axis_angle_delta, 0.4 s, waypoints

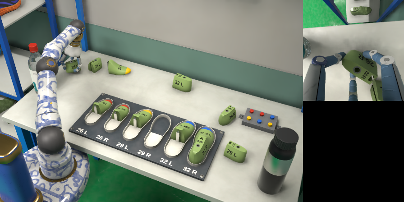R 597 296 38, -13 24 -96, 82 -51 -24, 50, tips 0 -30 145, 31 17 146, -30 15 146. Base. Camera -652 -771 1156, 69 32 -65, 42 -91 1

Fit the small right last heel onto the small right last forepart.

position: -4.1 -6.0 7.0; rotation: 0.01 -0.02 1.00 4.6; gripper: 3.5; thumb: 0.0 1.4 -0.5; index: -2.5 -1.4 -1.1; middle: 2.5 -0.9 -1.0
base: 0.0 0.0 0.0
